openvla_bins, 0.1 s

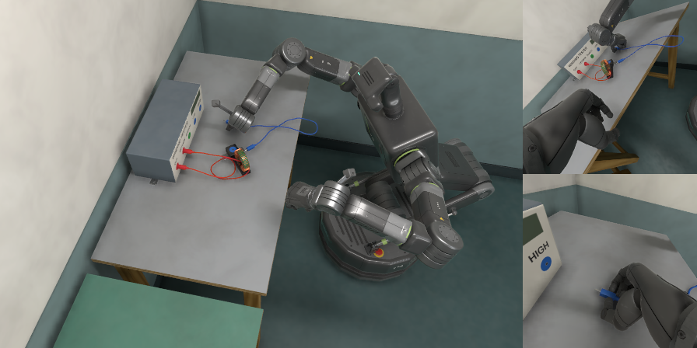R -116 -191 1647, -40 39 83, 38 -76 54, 4, tips 17 33 106, 18 59 108, 7 44 74, -10 40 66, -22 39 60. L 125 92 1300, 6 51 86, 74 55 -38, 12, tips 15 -28 124, 15 -66 126, 6 -44 74, -10 -40 66, -21 -39 60. Base. Camera 2056, 1 -58 -82

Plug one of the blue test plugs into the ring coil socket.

128 128 128 128 128 128 2 128 128 128 128 128 128 128 128 128 128 128 128 128 128 128 128 128 128 128 128 128 31 128 128 128 128 128 128 128 128 128 128 128 128 128 128 128 128 128 128
